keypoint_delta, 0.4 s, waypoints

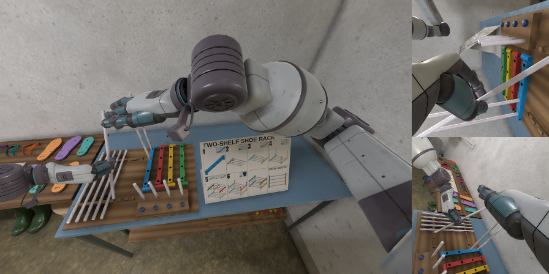R -147 263 272, -25 96 12, -87 -28 41, 33, tips 72 128 92, 37 174 124, 7 189 126. L -413 490 357, 20 50 84, -98 9 18, 7, tips 22 -45 153, 30 -73 154, 5 -73 155. Base. Head -7 43. Camera 690, 0 69 73, 100 0 0

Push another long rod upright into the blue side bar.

R500500500504501499496499502t500500500i500503495m500500500 L501515482588431502569432491t502486495i500509497m500505498 B500500500
